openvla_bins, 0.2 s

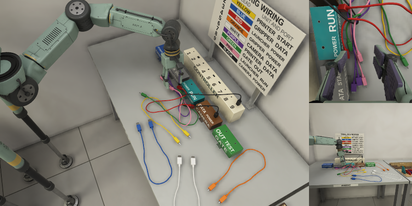R 86 -97 1064, 8 74 67, -93 29 -21, 56. Base. Camera 896, 0 -57 -82

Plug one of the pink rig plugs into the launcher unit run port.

128 128 128 128 128 128 119 128 128 128
